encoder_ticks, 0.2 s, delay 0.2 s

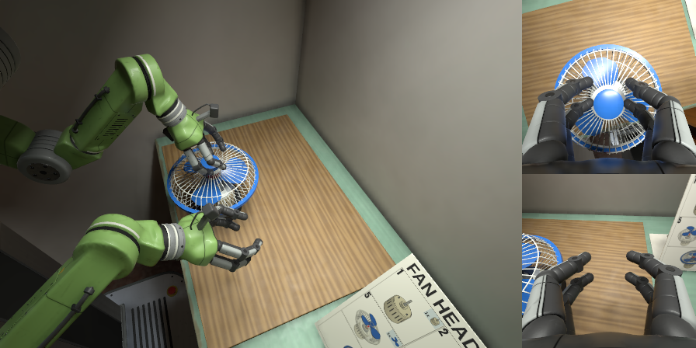R joints -23 -68 64 115 145 69 -90, 438 -109 985, 81 9 -57, 11 -99 0, 50, tips 18 -33 147, 18 33 146, -18 33 147, -18 -33 147. L joints -13 -47 82 96 50 -133 137, 435 108 1000, 42 -12 -90, -28 -96 0, 45, tips 19 31 147, 18 -31 147, -18 -31 147, -18 31 147. Torso joints 700. Base. Camera 375 -378 1505, 22 60 -76, 93 -36 -1
1783,1279,2773,3360,3695,2831,1024,50,18,-33,147,18,33,146,-18,33,147,-18,-33,147,1897,1512,2978,3145,2619,537,3603,45,19,31,147,18,-31,147,-18,-31,147,-18,31,147,700,0,0,2048

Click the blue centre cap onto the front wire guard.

1783,1279,2773,3360,3695,2831,1024,50,18,-33,147,18,33,146,-18,33,147,-18,-33,147,1899,1510,2983,3144,2622,533,3604,25,19,28,146,18,-28,147,-18,-27,146,-18,28,146,700,0,0,2048
